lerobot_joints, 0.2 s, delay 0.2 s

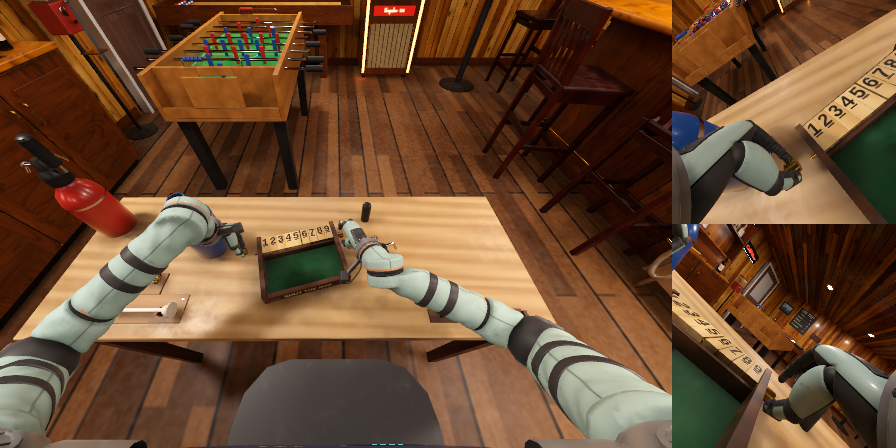R joints 32 30 -53 109 -2 -58 84, 496 -18 54, 45 28 -85, 82 23 52, 16, tips 13 19 105, 13 60 105, 5 36 62. L joints 24 48 -20 118 76 -109 96, 438 250 64, -24 -24 -94, -92 -26 30, 6, tips 13 -26 104, 14 -50 106, 5 -38 53. Torso joints 245. Base. Head 0 46. Camera 136 1 582, 60 0 -80, 0 -100 0
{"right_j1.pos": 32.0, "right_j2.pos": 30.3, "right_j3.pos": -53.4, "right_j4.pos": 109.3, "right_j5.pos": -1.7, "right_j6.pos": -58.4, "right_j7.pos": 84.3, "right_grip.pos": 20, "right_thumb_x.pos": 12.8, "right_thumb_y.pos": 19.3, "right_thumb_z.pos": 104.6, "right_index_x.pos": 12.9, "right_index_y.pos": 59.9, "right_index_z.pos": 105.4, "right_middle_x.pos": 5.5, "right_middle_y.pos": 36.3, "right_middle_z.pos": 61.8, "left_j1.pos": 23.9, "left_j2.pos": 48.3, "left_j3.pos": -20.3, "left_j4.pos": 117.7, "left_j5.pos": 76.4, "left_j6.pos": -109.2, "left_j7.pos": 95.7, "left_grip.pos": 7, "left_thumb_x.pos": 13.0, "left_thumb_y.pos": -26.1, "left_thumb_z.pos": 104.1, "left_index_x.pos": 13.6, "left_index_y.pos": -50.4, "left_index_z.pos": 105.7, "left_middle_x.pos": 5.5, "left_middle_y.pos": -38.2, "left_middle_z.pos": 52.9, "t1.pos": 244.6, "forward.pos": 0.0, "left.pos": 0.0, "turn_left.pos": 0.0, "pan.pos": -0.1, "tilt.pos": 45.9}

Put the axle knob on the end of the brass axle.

{"right_j1.pos": 32.1, "right_j2.pos": 30.5, "right_j3.pos": -53.3, "right_j4.pos": 109.5, "right_j5.pos": -1.5, "right_j6.pos": -58.6, "right_j7.pos": 84.2, "right_grip.pos": 21, "right_thumb_x.pos": 13.3, "right_thumb_y.pos": 18.5, "right_thumb_z.pos": 104.2, "right_index_x.pos": 13.1, "right_index_y.pos": 59.2, "right_index_z.pos": 105.0, "right_middle_x.pos": 5.5, "right_middle_y.pos": 36.3, "right_middle_z.pos": 62.0, "left_j1.pos": 22.2, "left_j2.pos": 46.4, "left_j3.pos": -21.5, "left_j4.pos": 115.0, "left_j5.pos": 71.6, "left_j6.pos": -105.6, "left_j7.pos": 92.4, "left_grip.pos": 0, "left_thumb_x.pos": 14.0, "left_thumb_y.pos": -31.6, "left_thumb_z.pos": 103.1, "left_index_x.pos": 14.0, "left_index_y.pos": -44.9, "left_index_z.pos": 103.7, "left_middle_x.pos": 5.5, "left_middle_y.pos": -37.7, "left_middle_z.pos": 53.2, "t1.pos": 243.8, "forward.pos": 0.0, "left.pos": 0.2, "turn_left.pos": 0.0, "pan.pos": -0.2, "tilt.pos": 45.9}
